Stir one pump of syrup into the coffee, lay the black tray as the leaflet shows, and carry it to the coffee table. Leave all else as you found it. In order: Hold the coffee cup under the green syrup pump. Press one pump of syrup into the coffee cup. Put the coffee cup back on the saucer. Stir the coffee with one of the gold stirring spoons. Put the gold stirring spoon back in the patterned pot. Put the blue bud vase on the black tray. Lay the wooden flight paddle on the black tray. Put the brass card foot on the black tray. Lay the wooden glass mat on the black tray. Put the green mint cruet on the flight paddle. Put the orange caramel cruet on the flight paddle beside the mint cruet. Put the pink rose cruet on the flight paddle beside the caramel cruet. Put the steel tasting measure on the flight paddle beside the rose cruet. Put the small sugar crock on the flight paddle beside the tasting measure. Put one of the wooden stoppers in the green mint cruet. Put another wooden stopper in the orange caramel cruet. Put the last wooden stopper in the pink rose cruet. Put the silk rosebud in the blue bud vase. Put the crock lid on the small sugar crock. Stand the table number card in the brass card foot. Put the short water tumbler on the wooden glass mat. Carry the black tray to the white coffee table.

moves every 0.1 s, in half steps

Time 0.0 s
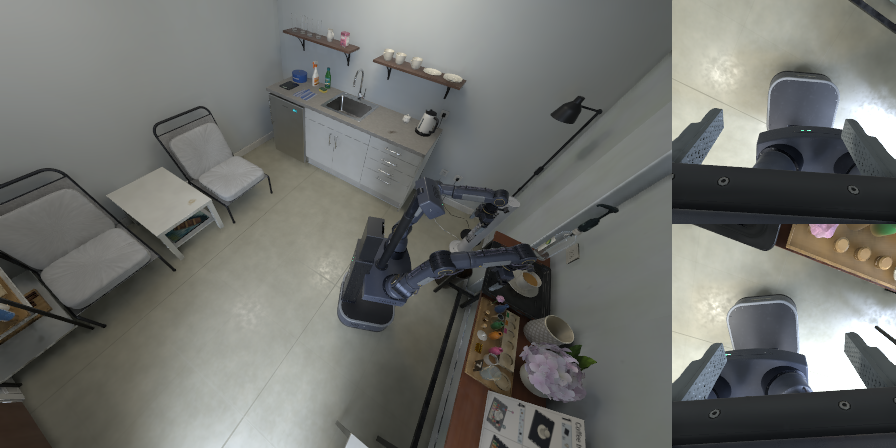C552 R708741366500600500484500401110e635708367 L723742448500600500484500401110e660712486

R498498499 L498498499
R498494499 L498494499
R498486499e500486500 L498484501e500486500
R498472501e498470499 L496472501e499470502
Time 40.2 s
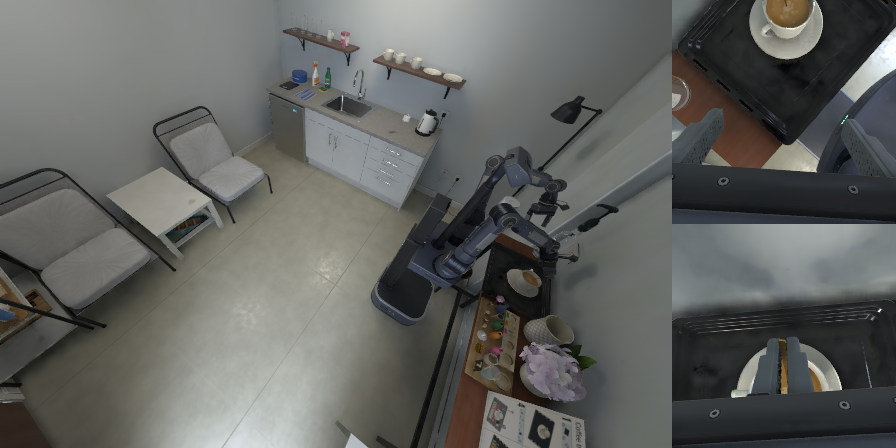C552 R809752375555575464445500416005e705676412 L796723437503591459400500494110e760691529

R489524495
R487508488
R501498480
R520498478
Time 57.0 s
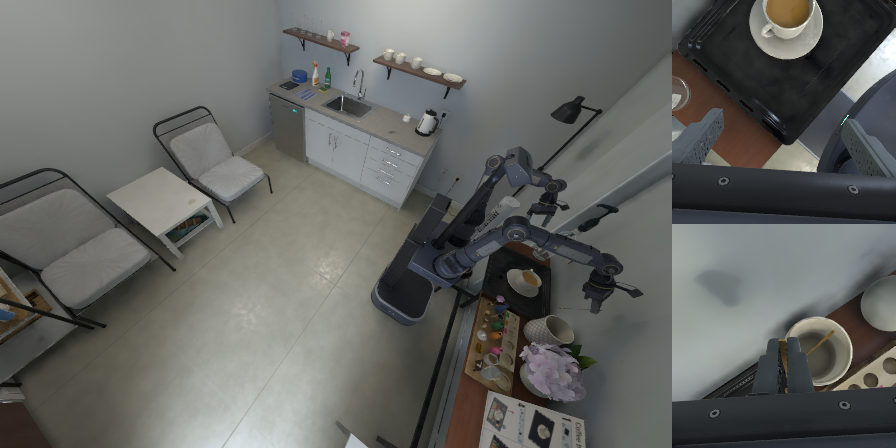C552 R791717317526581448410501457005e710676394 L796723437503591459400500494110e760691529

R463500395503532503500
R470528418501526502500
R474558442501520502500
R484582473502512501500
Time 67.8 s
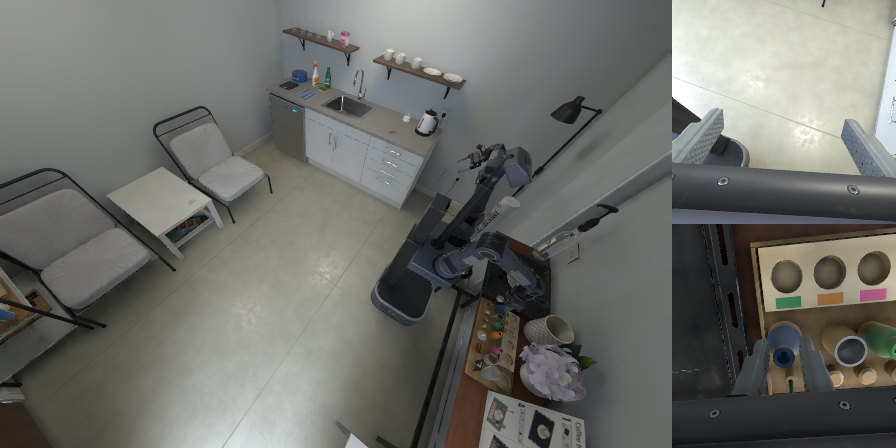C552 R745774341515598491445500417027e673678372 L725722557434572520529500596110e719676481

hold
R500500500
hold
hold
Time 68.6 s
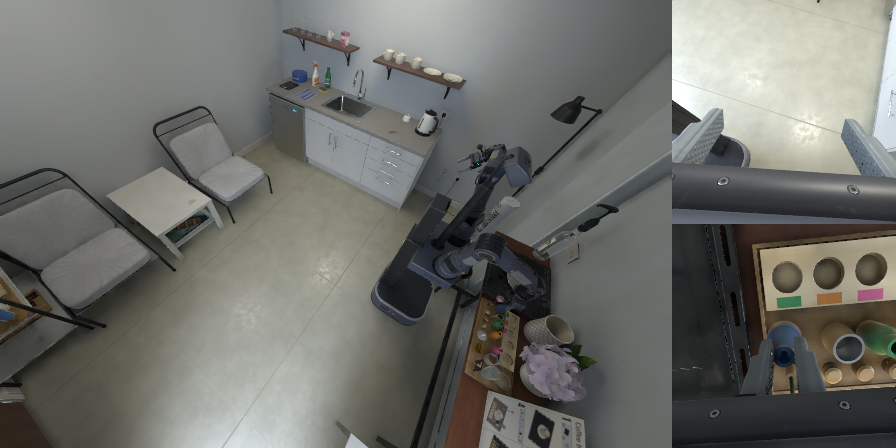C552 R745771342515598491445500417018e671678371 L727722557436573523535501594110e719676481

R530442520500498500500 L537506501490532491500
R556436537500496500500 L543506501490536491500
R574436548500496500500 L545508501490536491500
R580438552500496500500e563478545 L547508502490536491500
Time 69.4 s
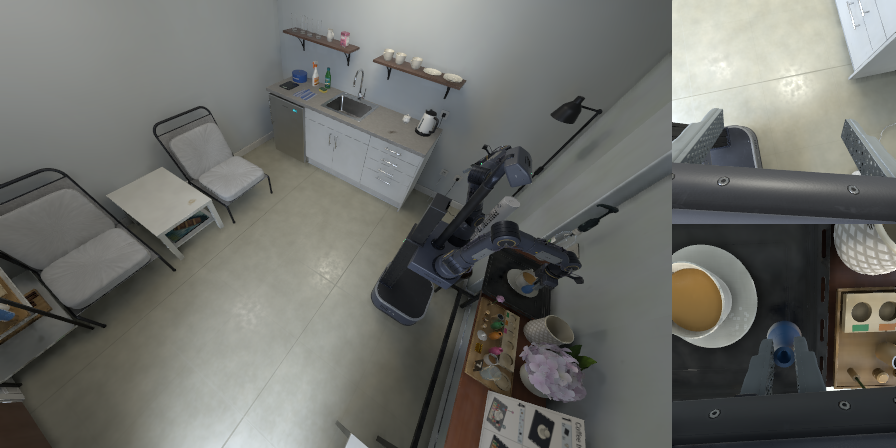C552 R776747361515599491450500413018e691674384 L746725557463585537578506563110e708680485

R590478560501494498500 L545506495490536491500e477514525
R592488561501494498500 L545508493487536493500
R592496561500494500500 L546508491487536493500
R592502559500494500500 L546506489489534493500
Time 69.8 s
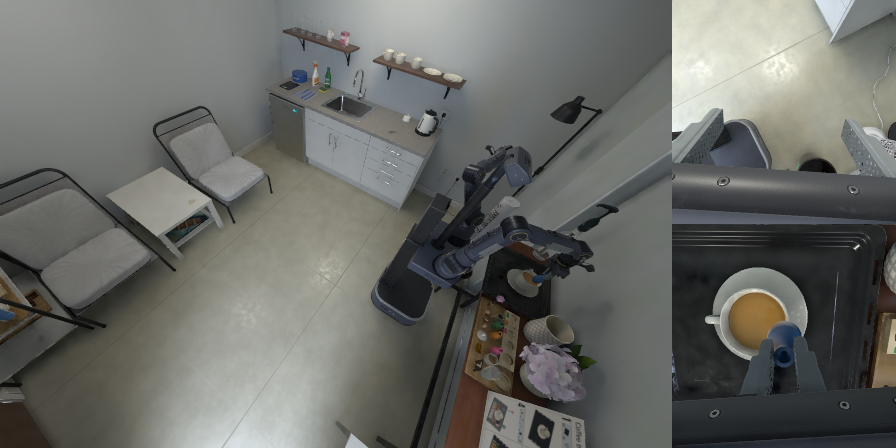C552 R796745374515599492454499411018e709676394 L756727556478590538592506539110e704683490

R590510558501494498500 L545506485489536493500
R590516558e583534538 L546508481487536495500
R587524556501496498500e582540536 L545508479486534496500
R588534558501494498500e583548532 L548508475486536496500
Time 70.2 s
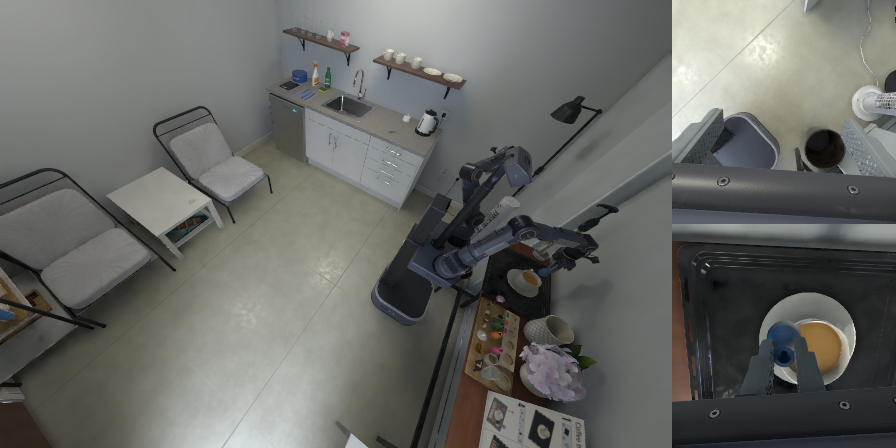C552 R813749386515599492457500410018e727683401 L765728552489593534599506516110e703684496

R583540553 L544508472488536497500
R580544552501496498500 L543508468488534497500
R576552549501496498500 L544508464486534498500
R568556542 L545508462485534500500
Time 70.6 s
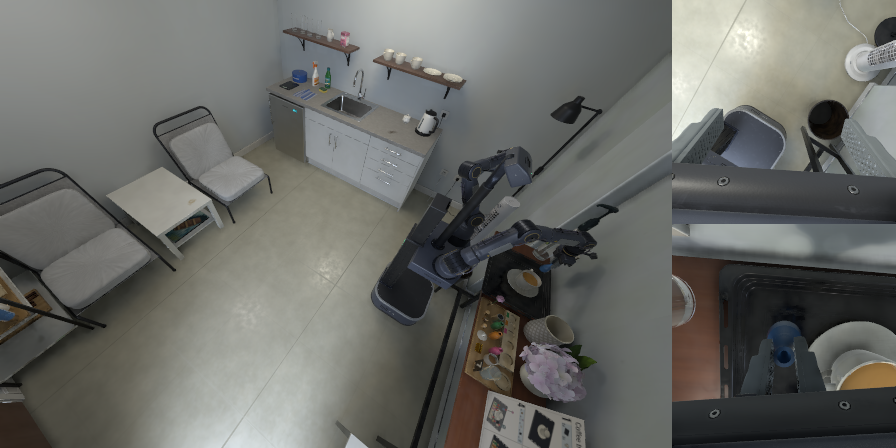C552 R833760399515599493460500408018e744696406 L777731545499597525599504486110e704686501

R541556525501498498500 L544508458487536503500
R514550508 L545508454487536503500e523500533
R498528499 L544508449487536503500e526498534
R496508499500500500500 L546508450487536503500e532496529
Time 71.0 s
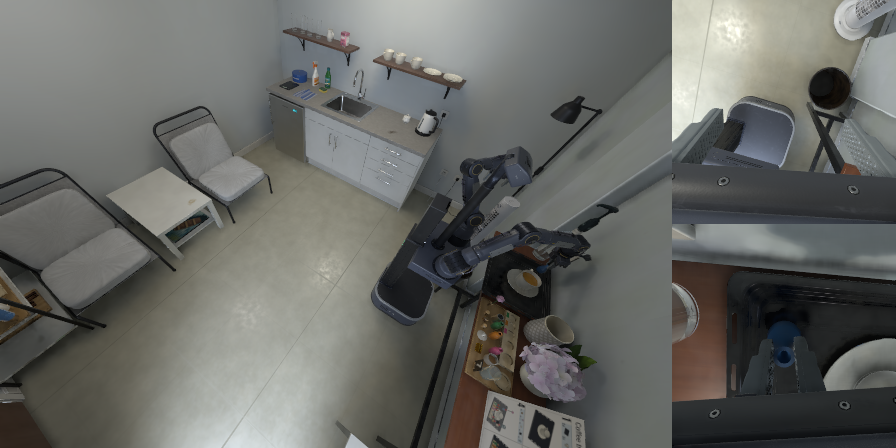C552 R837769401516598494461500408018e750702408 L786732536502599517593504463110e709685508

L546510450488534505500e537494524
L546510450486534505500
L544508449486536505500
L542508451487534503500
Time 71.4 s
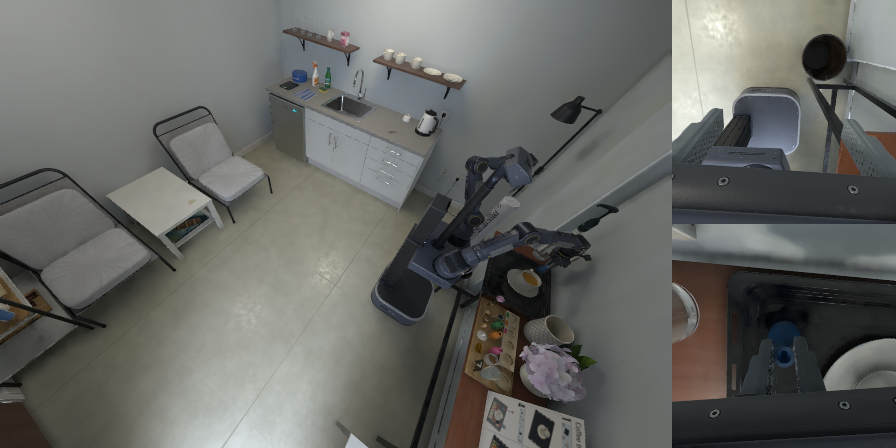C552 R837769401516599494461500408018e750702408 L797735524501600506578503437110e718684513

L538508456489532503500
R496498499 L532506463491526502500
L516502477494516500500
L502500492
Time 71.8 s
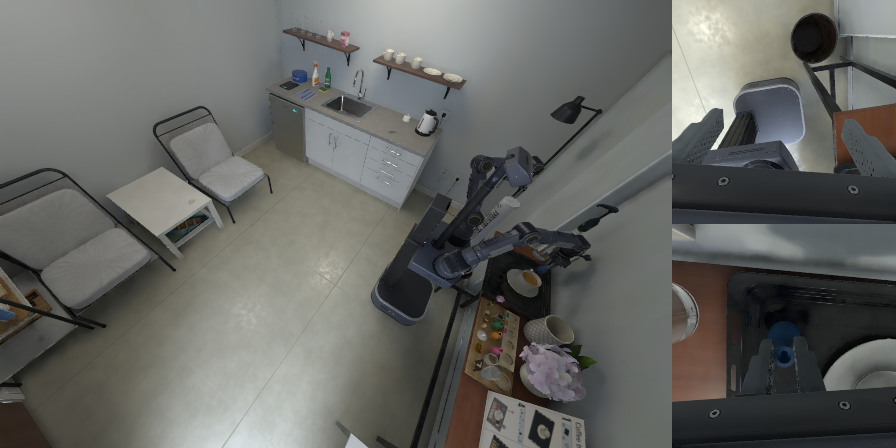C552 R837769401516599494461500408018e750702408 L803736518500600500567500425110e725682514

L496498499
hold
hold
hold
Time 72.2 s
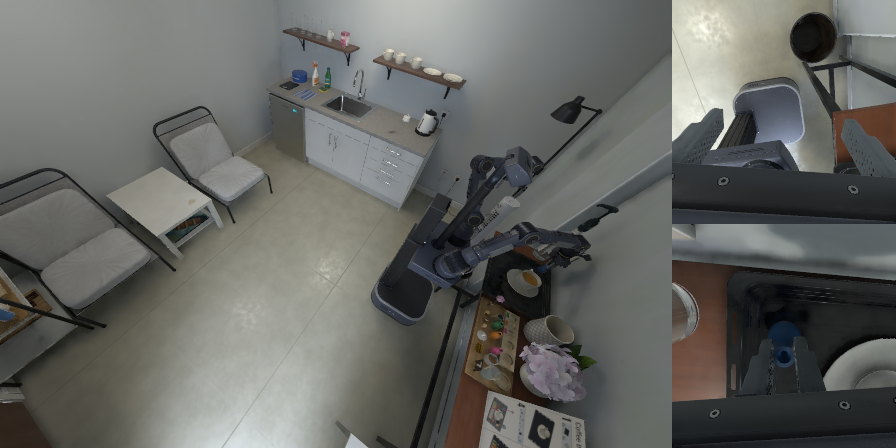C552 R837769401516599494461500408018e750702408 L803736518500600500567500426110e725682514

R496498499 L494498498
hold
L494498498
R496498499
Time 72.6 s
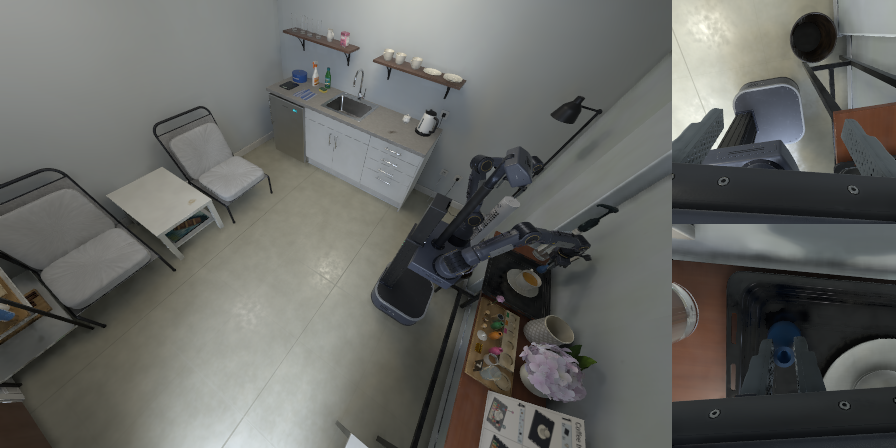C552 R837769401516599494461500408018e750702408 L803736517500600500567500426110e725682514

hold
hold
R496506499
R494516498
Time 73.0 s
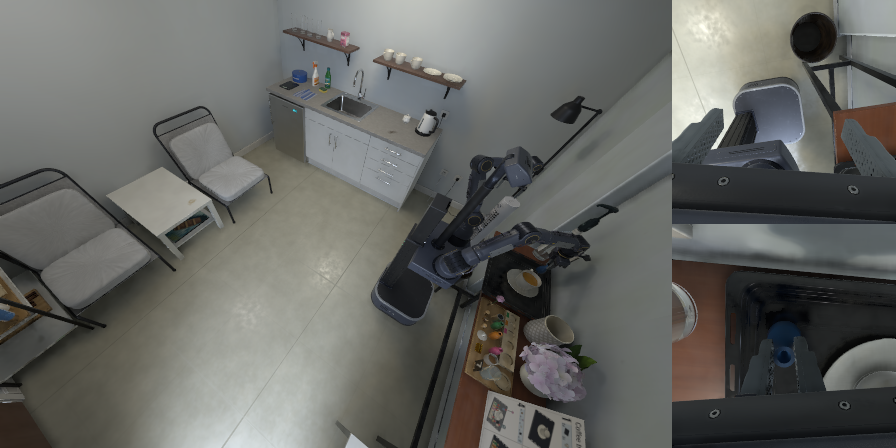C552 R837770401516599494461500408018e750702408 L803736517500600500567500426110e725682514

R494520498
R496518499
R498516501
R498516499500500500510
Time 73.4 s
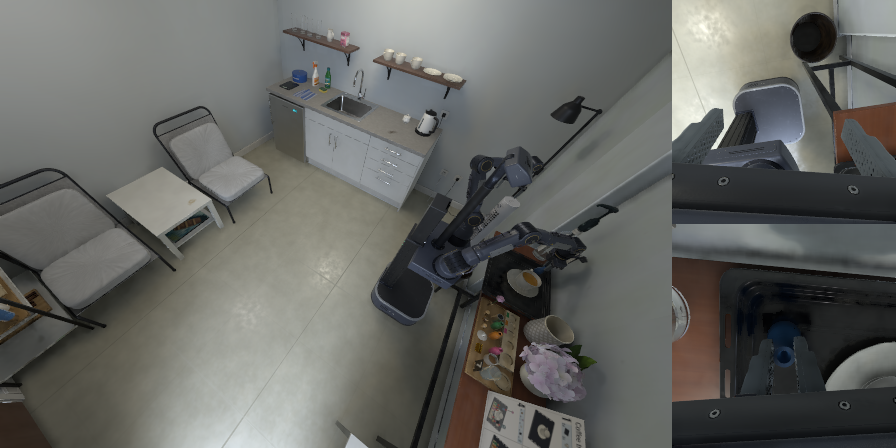C552 R837775401516599493461500408018e750702408 L803736517500600500567500426110e725682514

R496508499500500500508
hold
hold
R498494499 L499498498500502500460
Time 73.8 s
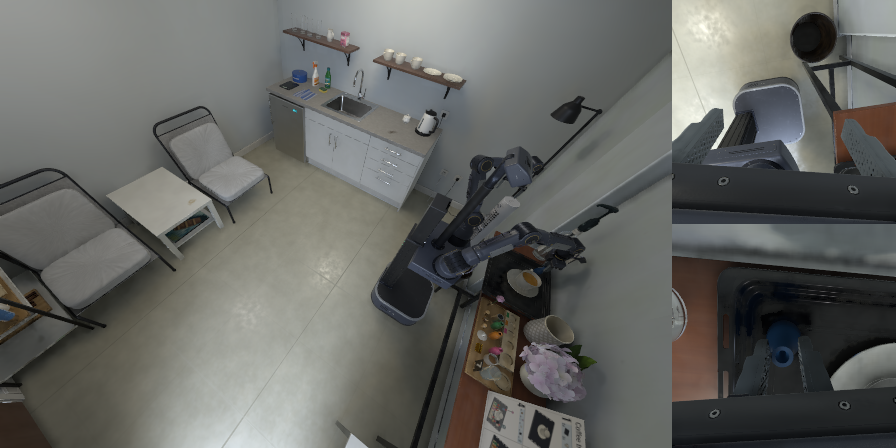C552 R836775401516599493461500408026e750702408 L803736517500600500567500426110e725682514

R498478499 L505500489499512502460
R493460496500498500540 L511502480499524502460
R465458483499490502540 L517502473499530502500
R432466466498482506540 L520502470499534502500
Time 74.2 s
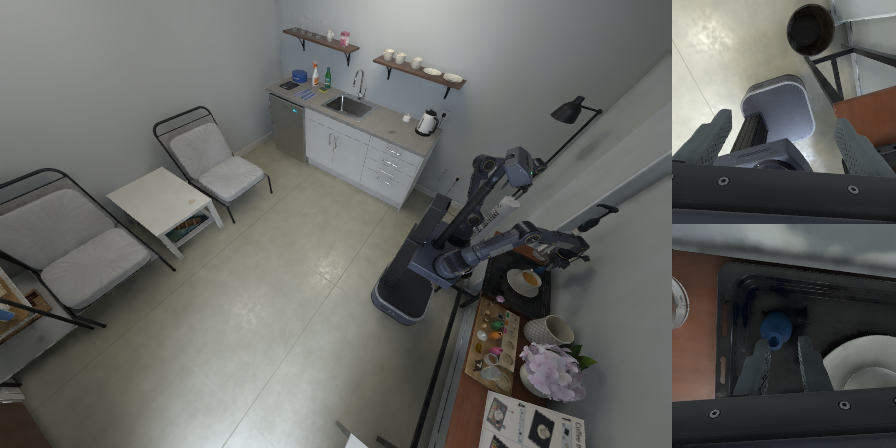C552 R832768398515599494465499406026e747699407 L807737513498600500552501415087e728682515

R413476455498474506540 L520504470499536502460
R405484451498470508540e434442475 L520504472499536502460
R402488448497470510540 L520504472499534502461
R404490446496470509540 L520504472499534502500
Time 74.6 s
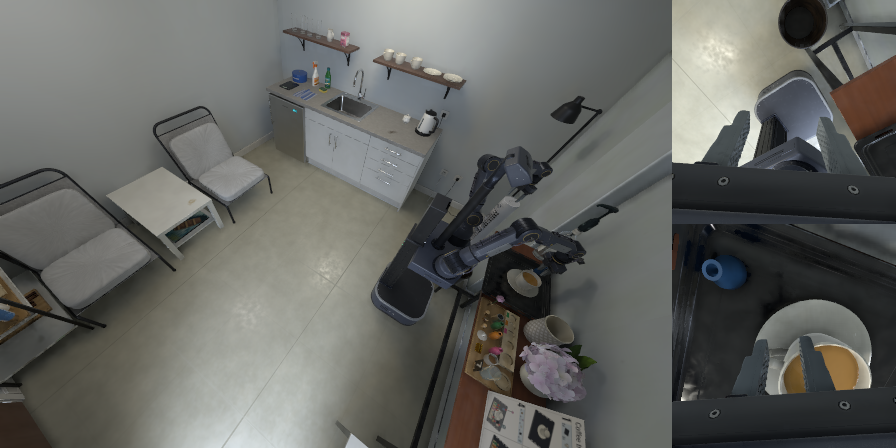C552 R815765389511599495483497401028e733686401 L811738508496600500531501405061e735681514

R404492440496468509540 L520504470499536502500
R408494439497466510532 L520504470499536502500
R415494439497466512500 L520504472499534502500
R420496436495466511500 L522504473499534502500
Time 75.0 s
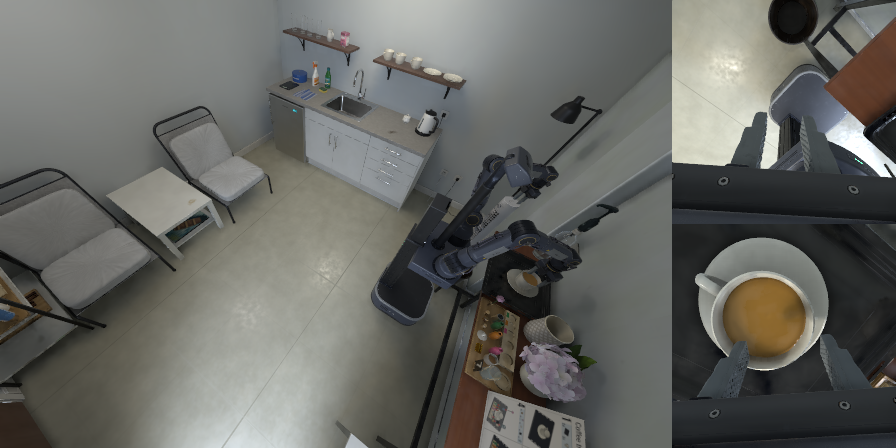C552 R794764375505600495512494401069e719679391 L816739501494600501502501400031e742680513

R424498435495464511500 L522504471499536502500
R428498436497464510500 L520504470497536503500
R430498436497466510500 L518502472493534502500
R430498434497466510500e461494473 L517502473489532503500
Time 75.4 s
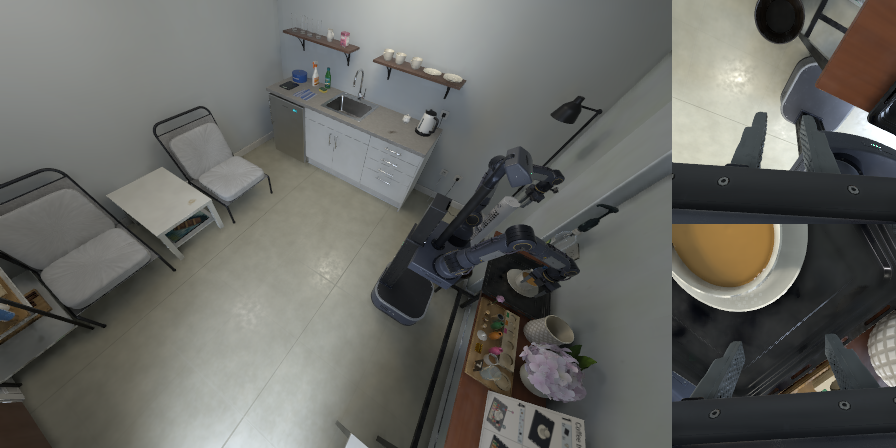C552 R779764361500600493538494408075e709677383 L821740495492600500476498403031e748679510

R431500432495466511500 L514502477484530504500
R432504429495466511500 L514502479480526507500
R433508423497466510500 L511500482475522508500
R435510415497466510500 L508498486471518509500
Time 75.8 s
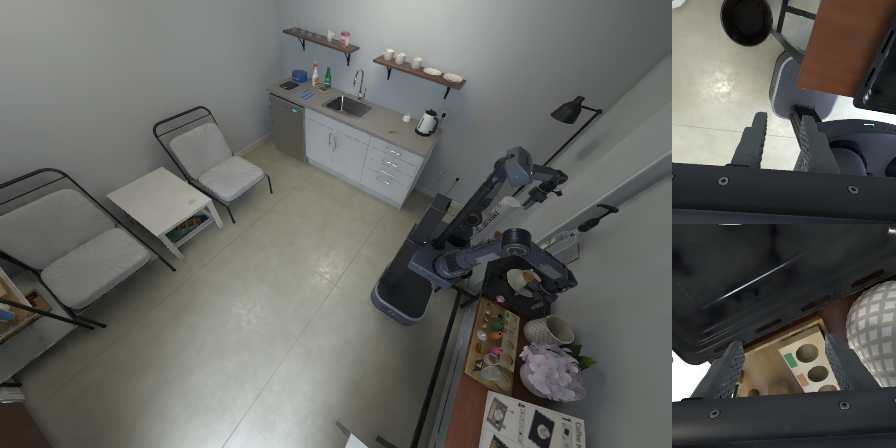C552 R765765345495599491560496420075e701676377 L825741490485598486459481411031e755678506

R440512414496466509500 L501498490468512510500
R441516408496468509500 L500498492466510512500
R445518409496470507500 L500496494468508512500
R449518410498472508500 L500494494468508510500
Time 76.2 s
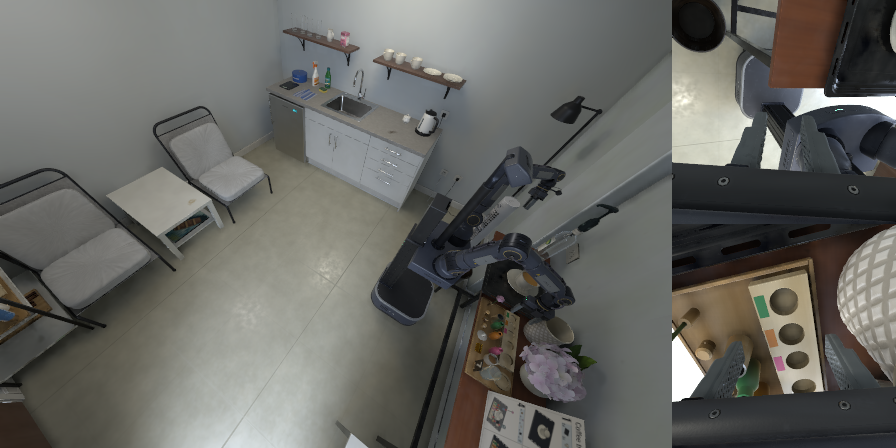C552 R753769326491599487578498437075e698677371 L825740488475590464456456422031e762678502

R460514430498478506500 L500494494471508509500
R472510449497484503500 L499494496473506509500
R484504473498490501500 L498498499484504506500
hold
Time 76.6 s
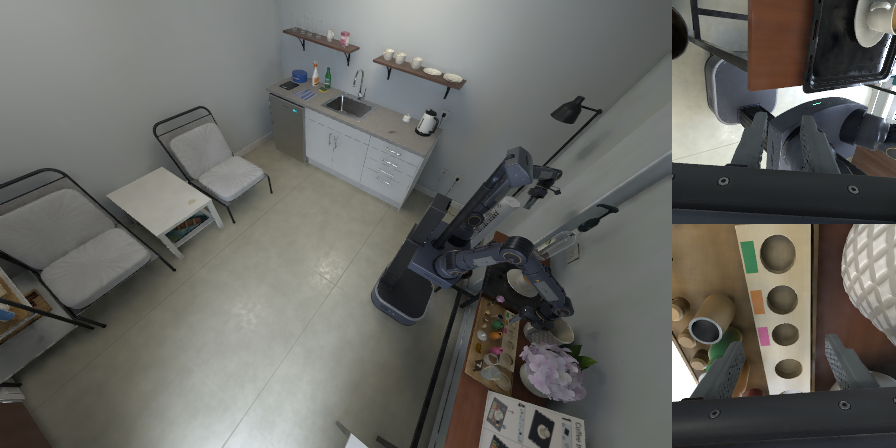C552 R748771316490598485584500446075e698678368 L826740488468582452455443431031e768679500

hold
hold
L498498499
hold
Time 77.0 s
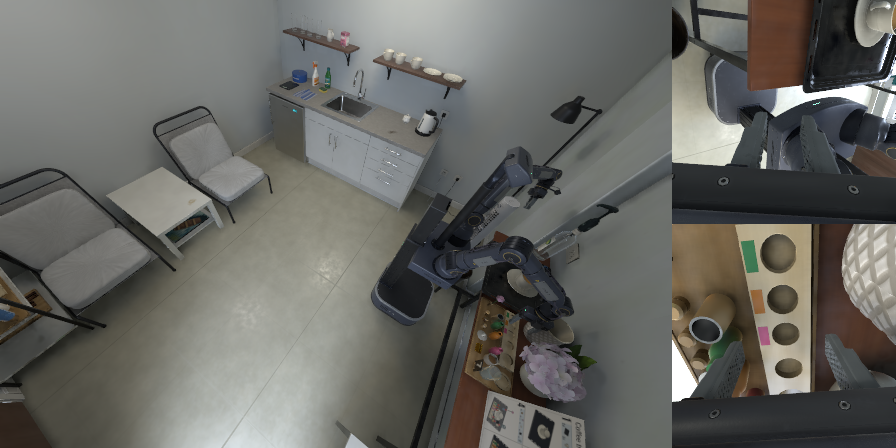C552 R748771317490598485584500446075e698678368 L826740488468582452455443431031e768679500

R498500501
hold
R499500502
hold
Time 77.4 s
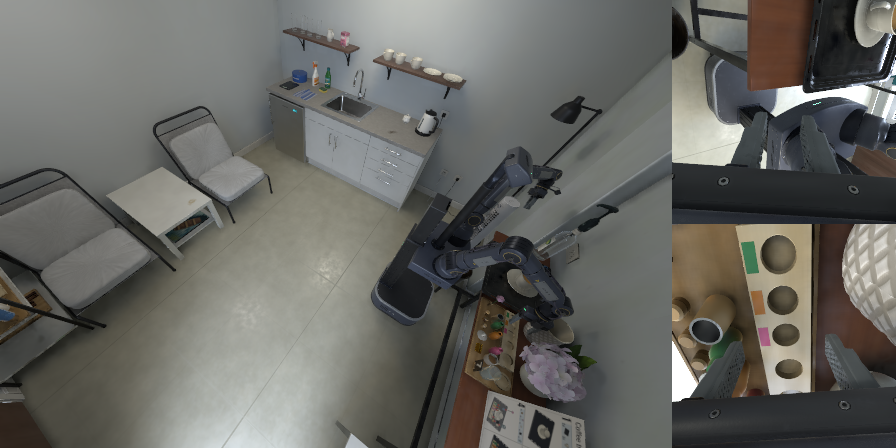C552 R748771317490598485584500446075e698678368 L826740488468582452455443431031e768679500

hold
hold
R494512498
R493528496500502500500
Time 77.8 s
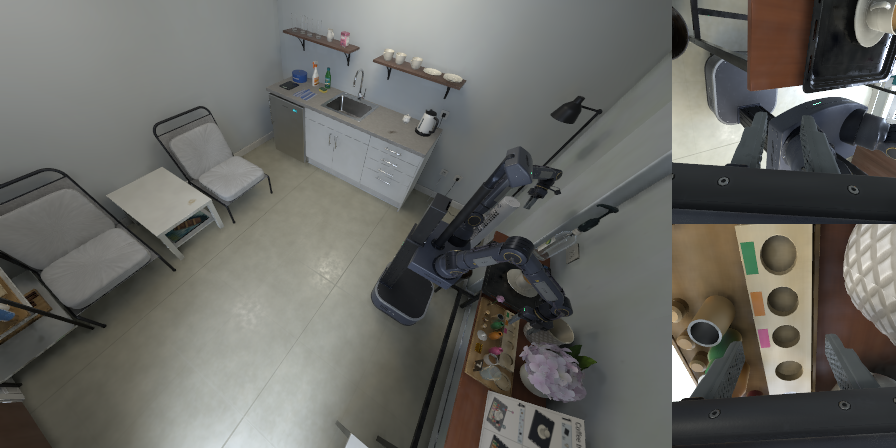C552 R748773317490598485584500445075e699678368 L826740488468582452455443431031e768679500

R493538494e527506499
R493538494
R493538494
R493536494
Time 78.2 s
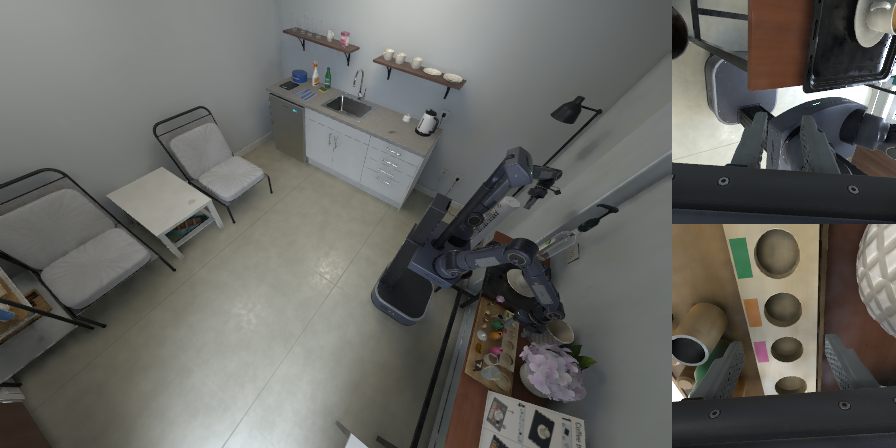C552 R747782315490598485583500445075e704679367 L826740488468582452455443431031e768679500

R495532495498500499500
R495528497
R496516499
hold
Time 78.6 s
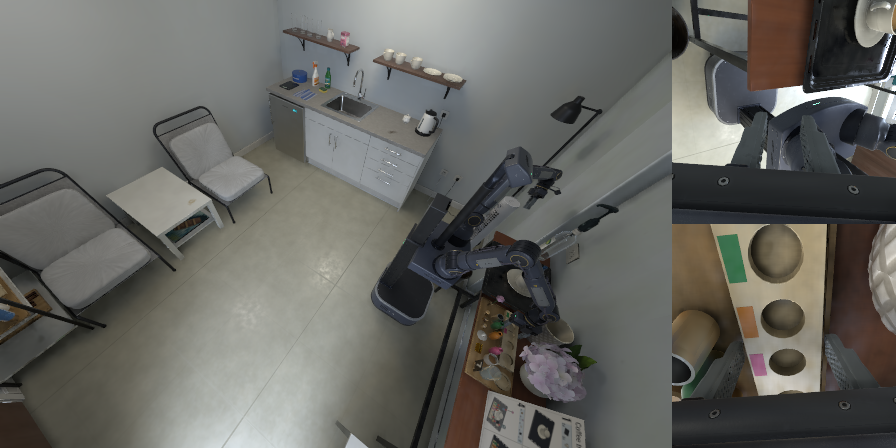C552 R746787315490598484583500445075e707681366 L826740488468582452455443431031e768679500

hold
R498498499500500500460
R498498499500500500460
R498500499500500500460
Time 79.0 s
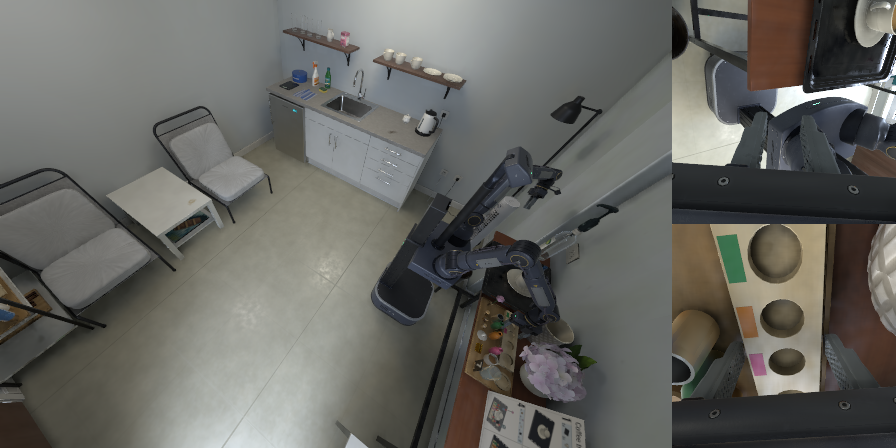C552 R746786314490598484583500445071e707681366 L826740488468582452455443431031e768679500

hold
R498500501500500500460
R498500501500500500490
R498496501500500500490
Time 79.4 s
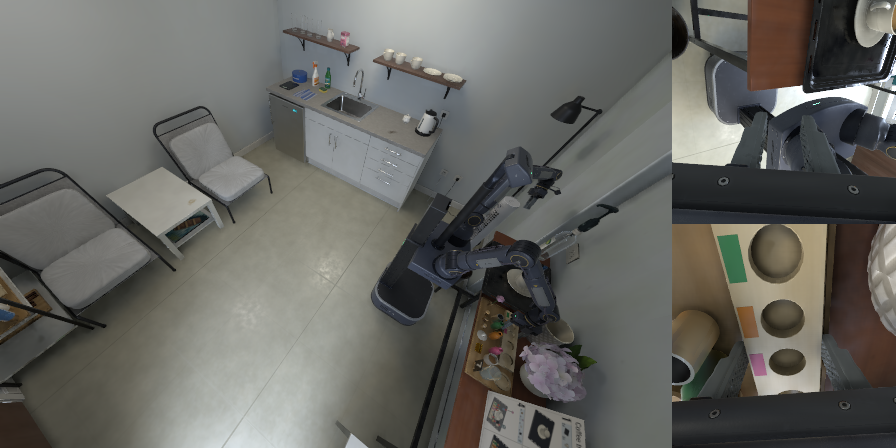C552 R746786315489598484583500445066e707681366 L826740488468582452455443431031e768679500

R499478504500500500490
R502454509
R507434520
R511422536
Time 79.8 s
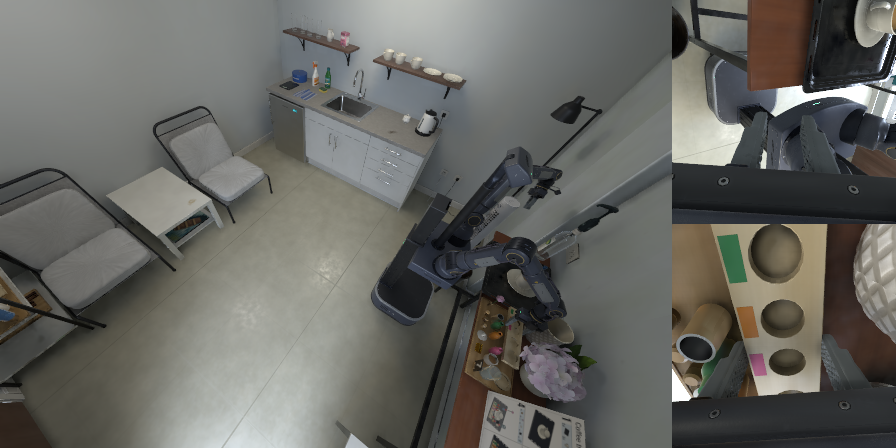C552 R748776318490598484583500445066e702679368 L826740488468582452455443431031e768679500

R517418556
R521422571
R523430580
R524434585
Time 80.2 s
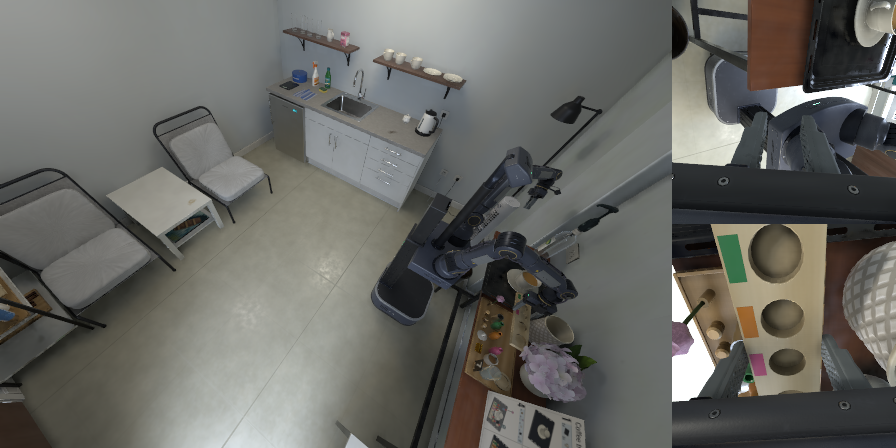C552 R753760333490598484583500445066e692676372 L826740488468582452455443431031e768679500

R526440589
R529452594
R532466601
R531478603
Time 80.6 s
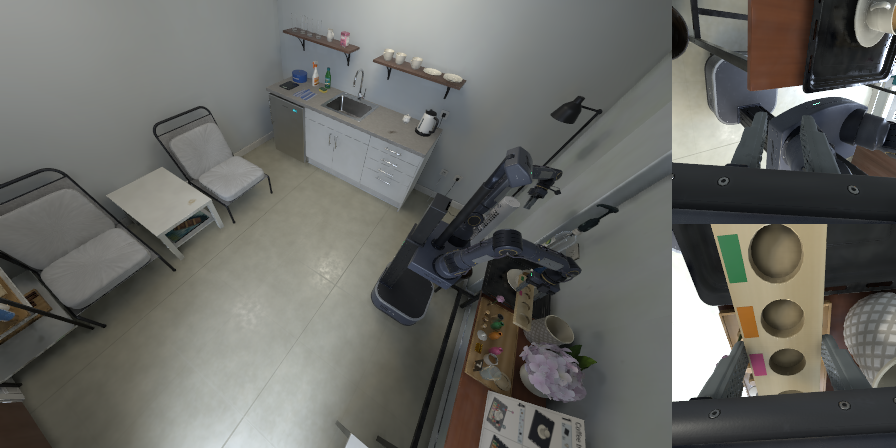C552 R759751354490598484583500445066e690675375 L826740488468582452455443431031e768679500

R531490605e524494529
R532502607
R531516605
R532526601
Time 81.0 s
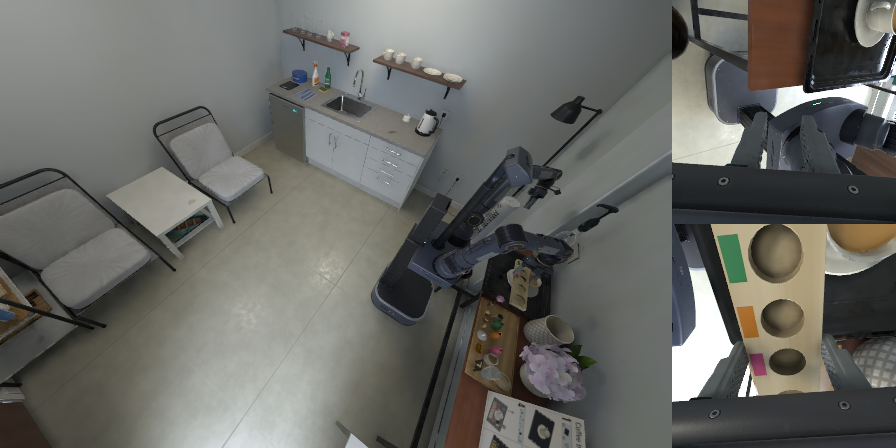C552 R767753376489598484583500445066e696674382 L826740488468582452455443431031e768679500

R529540594
R526552589
R524566583
R522572574
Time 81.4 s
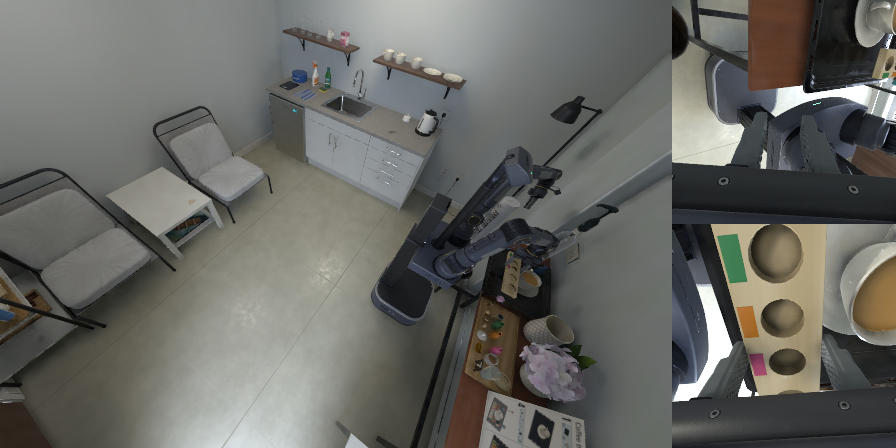C552 R773765395489598484583500445066e707675390 L826740488468582452455443431031e768679500

R520578573e559516552
R520572567e554520553
R515560555
R510542540
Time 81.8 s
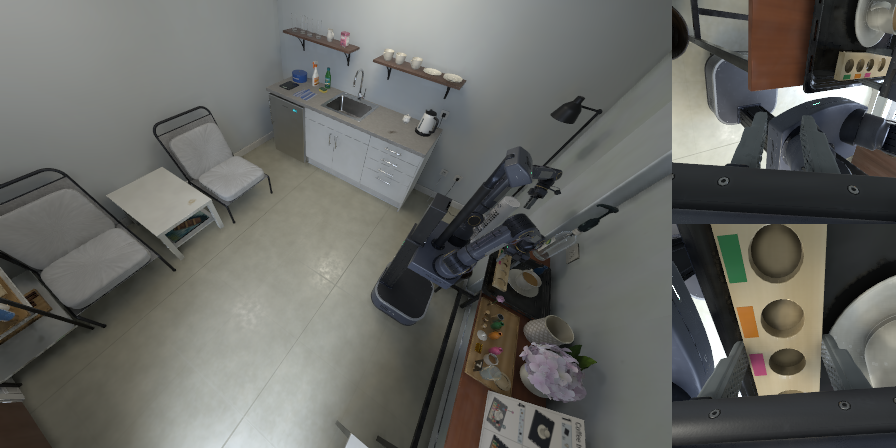C552 R777780408489598484583500445066e719679400 L826740488468582452455443431031e768680500

R503520519
hold
hold
hold
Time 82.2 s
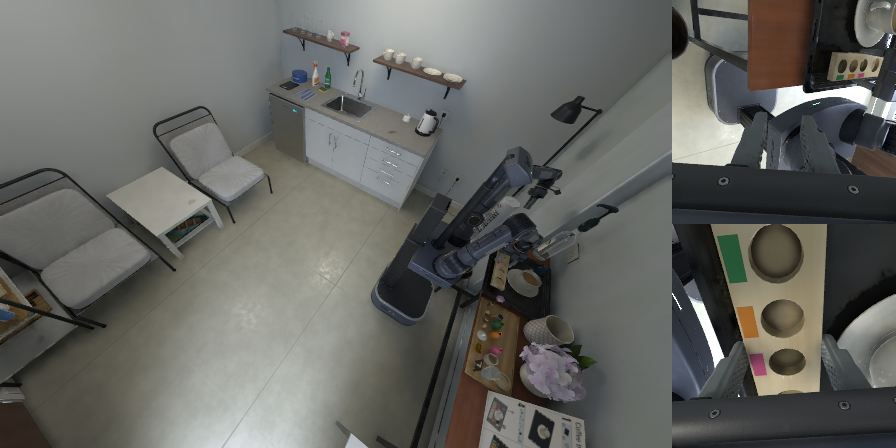C552 R778782410490598484583500445066e721680402 L826740488468582452455443431031e768680500

R498498499
hold
R498504499
R499512498
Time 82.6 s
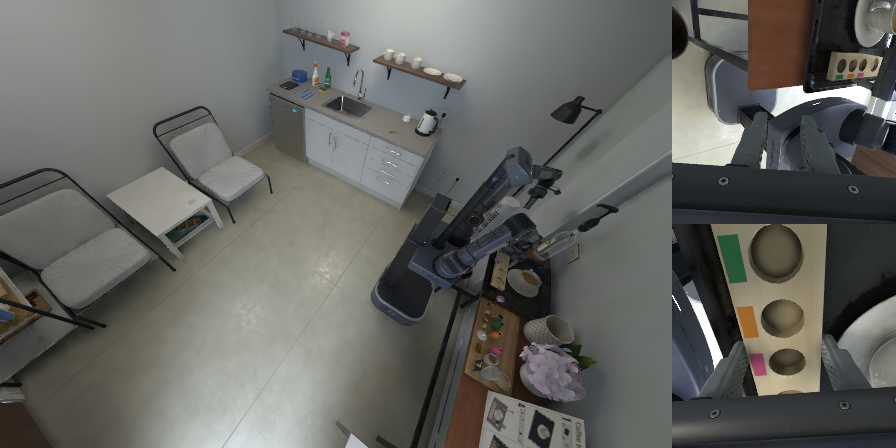C552 R778783410489598484583500445066e721680402 L826740488468582452455443431031e768680500

R499518498
R498520499
R496518499
R496516499
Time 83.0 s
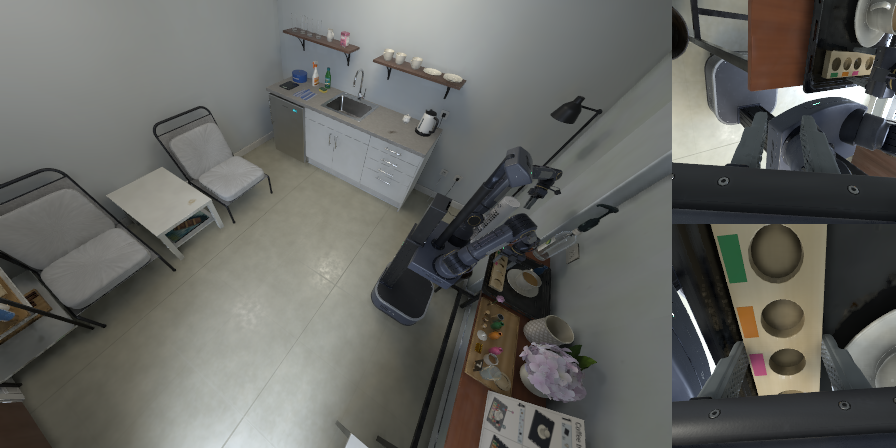C552 R778787410490598484583500445066e724682403 L826740488468582452455443431031e768680500

R496512499500500500510
R496504499500500500507
R498500499
hold
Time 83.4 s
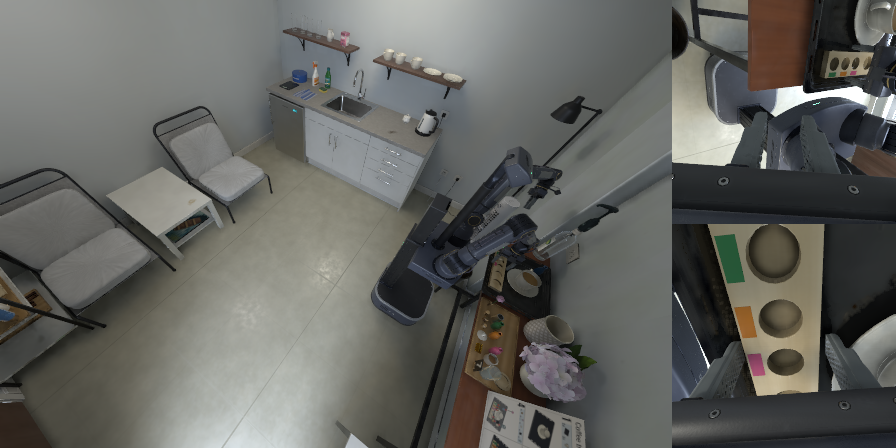C552 R778788410489598484583500445075e725682403 L826740488468582452455443431031e768680500

R496488501
R496468501
R487448486
R471438461500502500500
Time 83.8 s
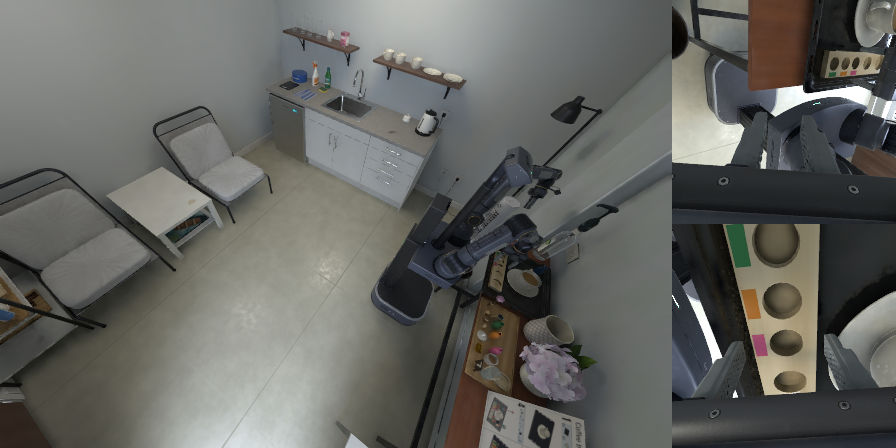C552 R777780408490598484583500445073e721680401 L826740488468582452455443431031e768680500

R456438439500504500475
R446444428501506498500
R442446421501508498500
R444448421500508500500
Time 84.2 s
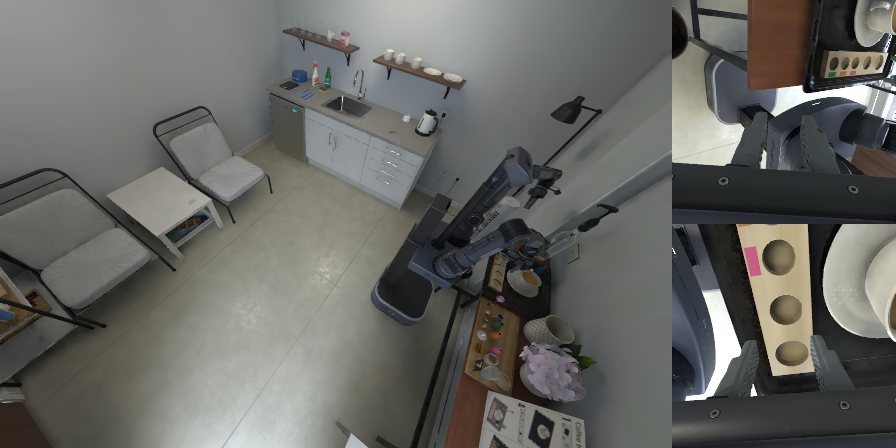C552 R766768392490598486581499441048e705675389 L826740488468582452455443431031e768680500

R444450421500508500500
R441454419498512499500
R437462416498516499500
R436468413501518498500
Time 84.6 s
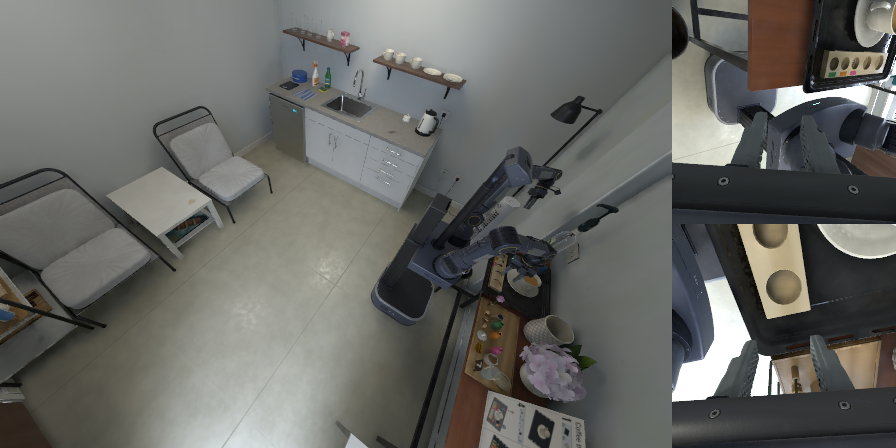C552 R753759375490599486575499433048e688675378 L826740488468582452455443431031e768680499

R436476413501520498500
R436484411499524498500
R436490411499528498500
R435496409501530498500
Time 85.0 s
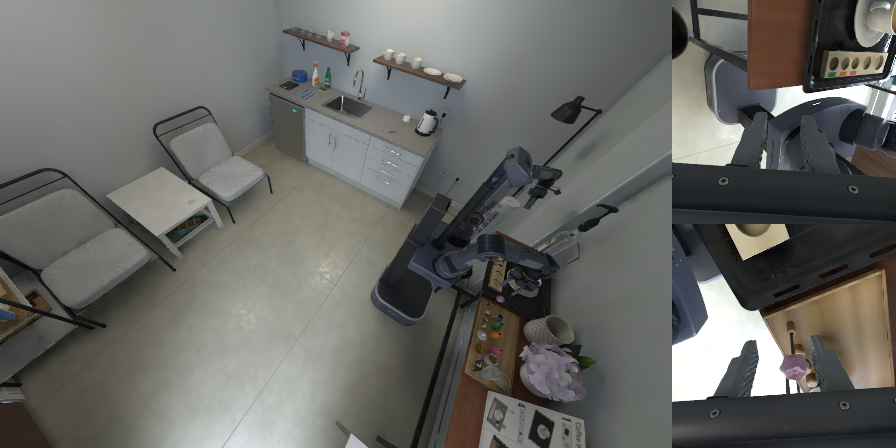C552 R740756356490599489561497421048e672678371 L826740488468582452455443431031e768680499

R434500411501532498500
R438502414499532496500
R442506419499534496500e463514492
R444512421499536496500e472510495
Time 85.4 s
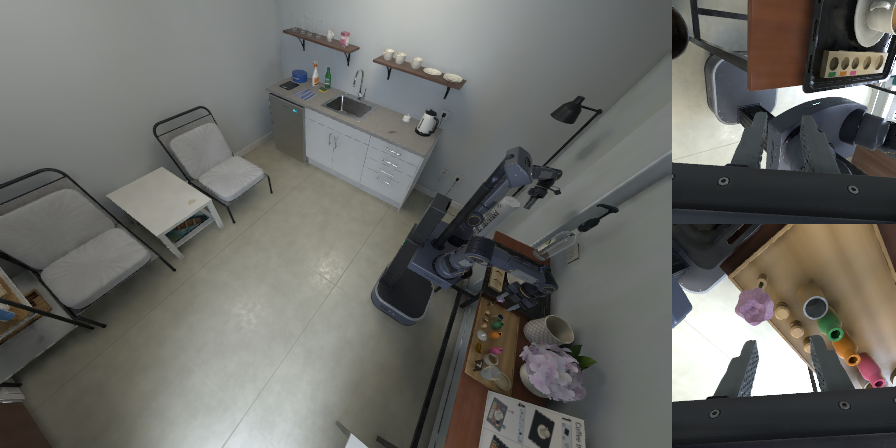C552 R727758338490599492540497408048e662681369 L826740488468582452455443431031e768680500

R450516429499534496500
R453518434499536496500
R458520440501536496500
R461522444501536496500
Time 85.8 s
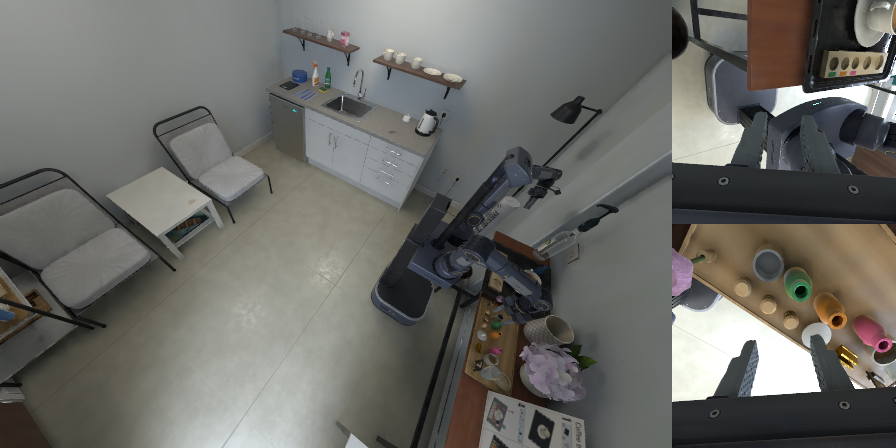C552 R717762324492600496514497401048e661681370 L826740488468582452455443431031e768679500

R462524449499536496500
R462526449499538496500
R465526452499536496500
R467528452499536496500
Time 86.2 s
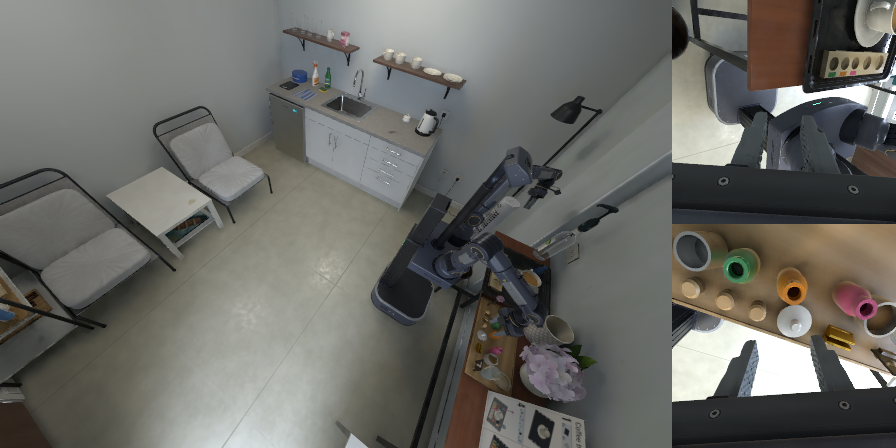C552 R711767314494600497490497401048e668679371 L826740487468582452455443431031e768679500

R468528455500536494500
R466528454502536494500
R466530454501538496500
R466530454499538496500
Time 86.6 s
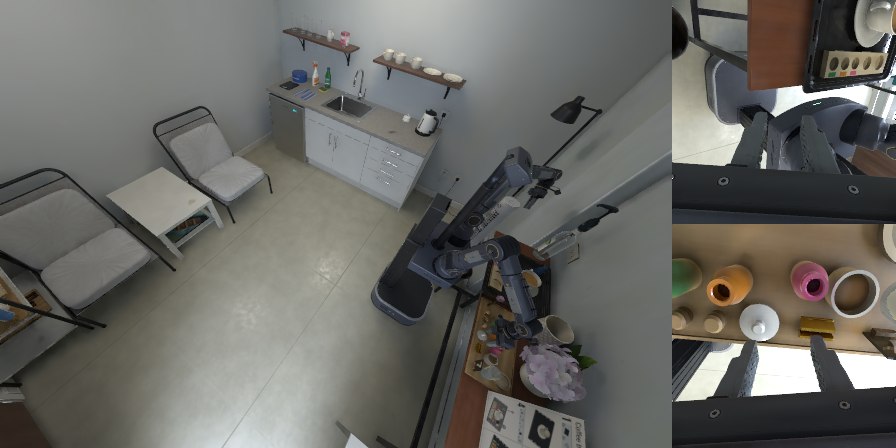C552 R703774303497600500460499409048e683677369 L826740487469582452455443431031e768679500

R468528457499534496500
R471524461499530496500e554514468
R480516474499522496500
R488508489501512498500
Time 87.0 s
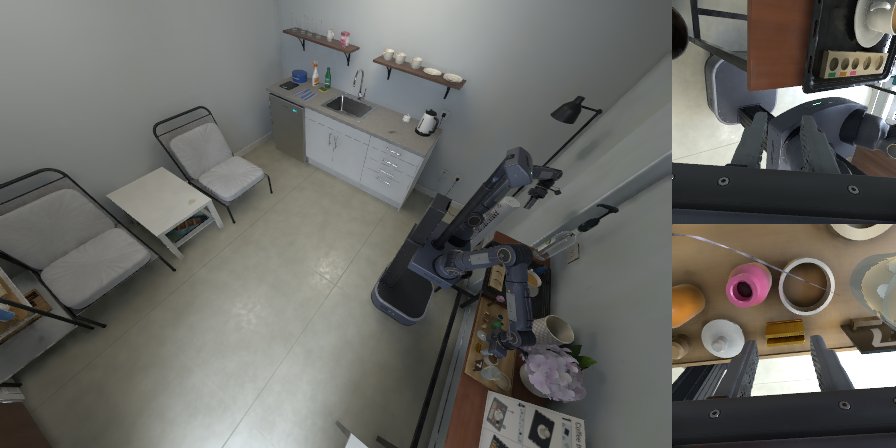C552 R698779296500600500443500418048e694680363 L826740487468582452455443431031e768680500

hold
hold
hold
hold
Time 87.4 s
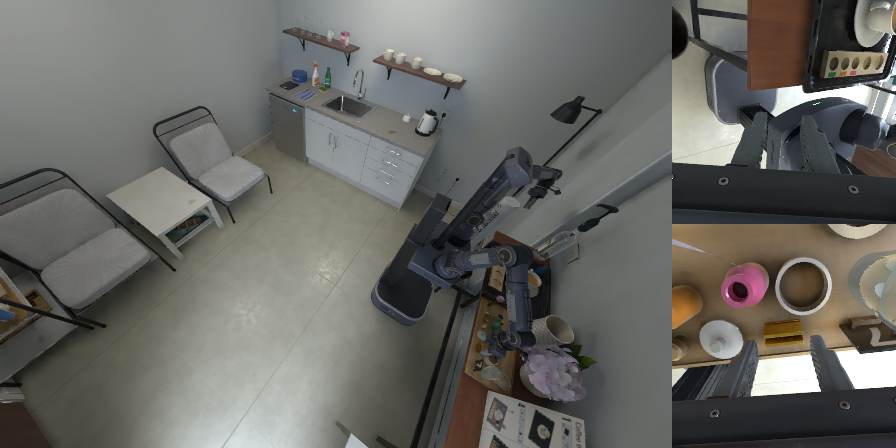C552 R698779296500600500442500418048e694680362 L826740487468582452455443431031e768679500

R499510502498496499500
R499522502498494499500
R498528501500494500500
R498528501
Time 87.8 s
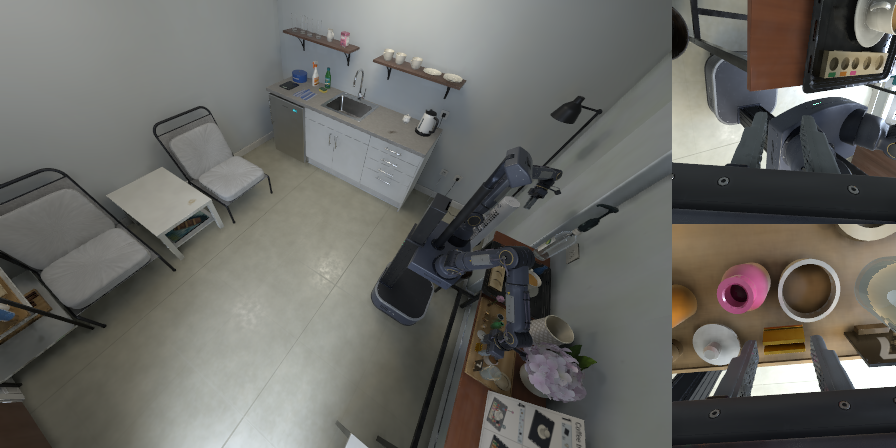C552 R698784296500600500445500416048e696681361 L826740487468582452455443431031e768680500

R498526501
R498522501
R498512501
hold
